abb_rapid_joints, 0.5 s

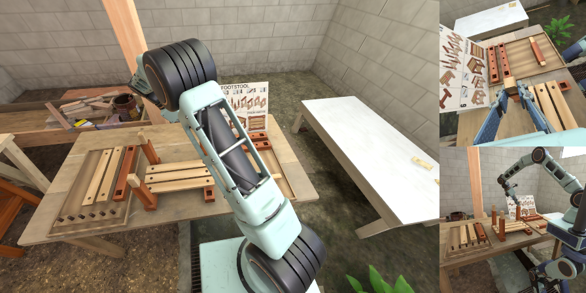R joints -32 45 -3 76 -30 81 130, 544 132 960, 0 -61 -79, -100 0 0, 23. Torso joints 324. Base. Camera -3 124 1457, 65 -10 -75, -15 -99 0
MoveAbsJ [-32.4,44.7,-3.2,75.9,-30.0,81.3,130.3], vmax, fine, tool0;
g_MoveTo 23.1;
Set_torso [323.5];
Set_base [0.0,0.0,0.0];

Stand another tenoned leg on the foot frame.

MoveAbsJ [-32.5,46.3,-3.4,76.2,-30.0,79.7,131.1], vmax, fine, tool0;
g_MoveTo 0.0;
